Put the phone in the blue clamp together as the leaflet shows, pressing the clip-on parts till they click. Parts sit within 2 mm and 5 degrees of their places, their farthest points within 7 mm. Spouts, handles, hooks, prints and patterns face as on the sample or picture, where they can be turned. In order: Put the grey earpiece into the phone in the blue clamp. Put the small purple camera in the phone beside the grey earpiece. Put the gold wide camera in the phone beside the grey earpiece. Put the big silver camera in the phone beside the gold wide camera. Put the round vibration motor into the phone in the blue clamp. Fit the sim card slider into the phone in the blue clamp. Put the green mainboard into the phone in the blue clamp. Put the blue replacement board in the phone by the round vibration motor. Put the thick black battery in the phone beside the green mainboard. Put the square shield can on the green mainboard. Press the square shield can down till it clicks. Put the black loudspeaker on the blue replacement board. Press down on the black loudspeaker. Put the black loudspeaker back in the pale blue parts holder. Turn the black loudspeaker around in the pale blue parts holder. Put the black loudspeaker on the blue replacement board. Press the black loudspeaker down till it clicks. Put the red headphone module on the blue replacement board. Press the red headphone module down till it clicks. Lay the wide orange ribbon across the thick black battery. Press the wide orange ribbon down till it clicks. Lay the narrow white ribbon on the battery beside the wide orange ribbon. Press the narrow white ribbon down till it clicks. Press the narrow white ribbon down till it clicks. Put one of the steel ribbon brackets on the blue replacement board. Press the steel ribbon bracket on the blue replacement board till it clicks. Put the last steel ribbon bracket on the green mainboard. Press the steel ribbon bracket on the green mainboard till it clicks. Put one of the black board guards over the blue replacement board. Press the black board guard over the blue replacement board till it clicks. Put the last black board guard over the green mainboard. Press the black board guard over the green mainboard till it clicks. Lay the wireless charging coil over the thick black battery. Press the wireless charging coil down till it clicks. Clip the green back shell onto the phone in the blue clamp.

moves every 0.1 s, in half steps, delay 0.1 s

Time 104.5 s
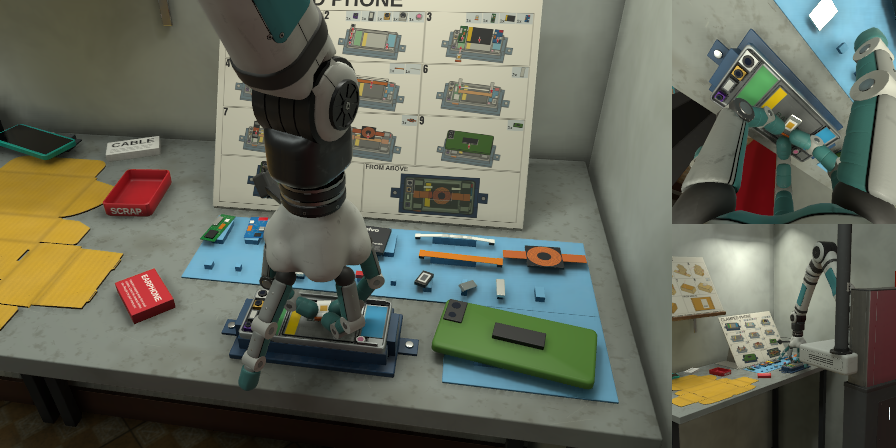C535 R489611368500600502593501464012t500488633i603466637m509512633r492511632l397466636e459464317

R455496465503508499500
R452500463503508499500
R452500463503508499500
R461504468502506501500
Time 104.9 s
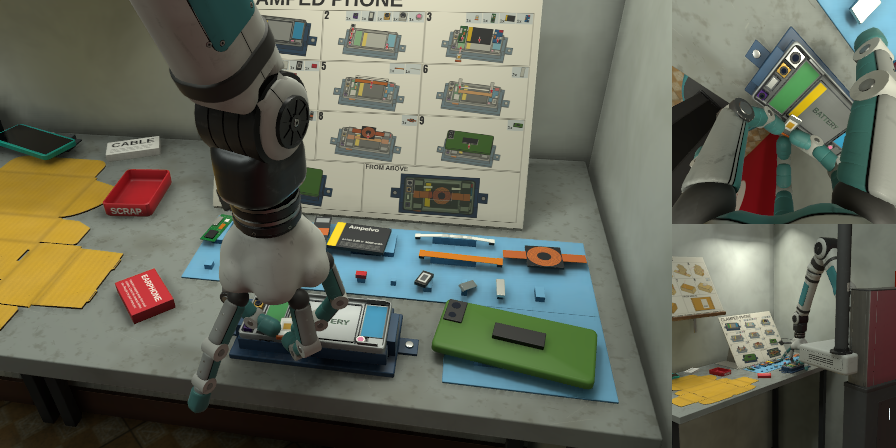C535 R480611361501600504591501459012t500488633i603466637m509512633r492511632l397466636e455461314

R470510475502504501500
R484516487
R495518497
R502512501
